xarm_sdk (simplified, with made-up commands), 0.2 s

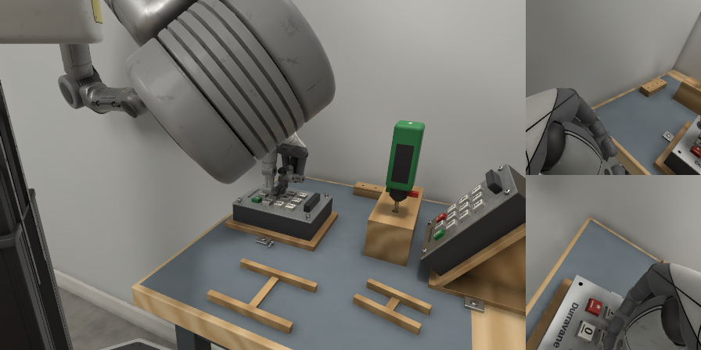R 405 -189 941, -14 -8 -99, 86 48 -16, 0, tips 18 42 122, 19 58 123, 7 47 79, -11 44 71. L 362 22 980, 4 -72 -69, -99 -13 9, 3, tips 17 -36 122, 18 -65 124, 7 -47 81, -11 -44 71. Base. Camera 123 -764 1230, 37 85 -36, 92 -40 1
right.set_servo_cartesian([405.3, -188.6, 940.5, -170.9, 0.0, 119.0])
right.set_gripper_position(0)
right.move_thumb(18.3, 42.2, 122.4)
right.move_index(19.5, 58.0, 122.8)
right.move_middle(7.2, 46.5, 79.4)
right.move_ring(-10.9, 43.7, 70.7)
left.set_servo_cartesian([362.3, 22.3, 980.2, 172.8, -46.0, -77.0])
left.set_gripper_position(27)
left.move_thumb(17.4, -36.5, 122.0)
left.move_index(18.5, -64.7, 123.7)
left.move_middle(6.9, -47.3, 80.5)
left.move_ring(-10.7, -43.5, 71.3)
base.move(0.0, 0.0, 0.0)

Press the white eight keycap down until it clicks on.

right.set_servo_cartesian([405.0, -188.1, 930.3, -170.9, 0.1, 119.0])
right.move_thumb(17.8, 41.3, 122.7)
right.move_index(18.8, 60.1, 124.0)
right.move_middle(6.2, 46.5, 79.9)
right.move_ring(-10.9, 43.8, 71.1)
left.set_servo_cartesian([362.3, 22.4, 979.9, 172.8, -46.0, -77.0])
left.set_gripper_position(29)
left.move_thumb(17.1, -36.0, 121.8)
left.move_index(18.5, -64.6, 123.4)
left.move_middle(6.8, -47.2, 80.6)
left.move_ring(-10.4, -43.5, 71.9)
base.move(0.0, -0.1, 0.0)
